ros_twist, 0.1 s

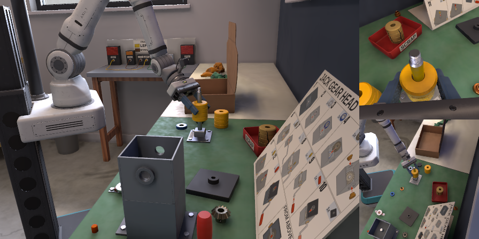R 467 -330 108, 35 -72 -60, -90 -43 0, 53. Camera 67 -1211 421, 32 88 -34, 93 -36 -4

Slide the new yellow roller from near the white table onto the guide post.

twist: {linear: {x: 0.000, y: -0.002, z: -0.104}, angular: {x: 0.00, y: 0.00, z: 0.00}}
gripper: {position: 0.043}
